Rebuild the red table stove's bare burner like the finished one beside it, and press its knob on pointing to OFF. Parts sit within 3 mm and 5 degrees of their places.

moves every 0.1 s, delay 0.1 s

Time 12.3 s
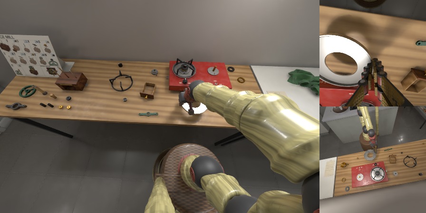C562 R536654344496594534401500488002e550528236

R526471542501507498500
R527476544501507499500
R528479545501507499500
R528483546501507498500
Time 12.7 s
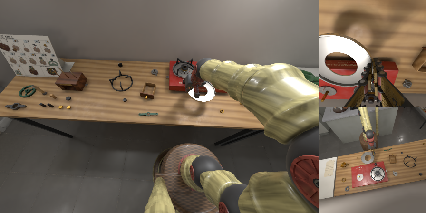C562 R546643361500594534400501498002e549527245

R528485546501506498500
R528486547501506498500
R528486547501505498500
R529488547501505498500
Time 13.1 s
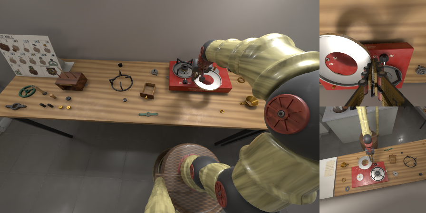C562 R557637381505594534400503507002e549527260

R529488547501505498500
R529489547501505498500
R528491547501504498500
R528496547501503499500
